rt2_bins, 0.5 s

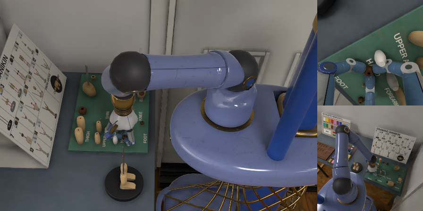R 376 -55 11, 0 0 -100, 52 -86 0, 14, tips 0 -17 133, 12 7 133, -12 7 133. Base. Camera 315 808 1160, -4 -66 -75, -100 1 5

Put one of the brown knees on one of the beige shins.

0 128 128 150 128 128 128 255 128 129 127 125 127 127 131 127 127 128 128 128
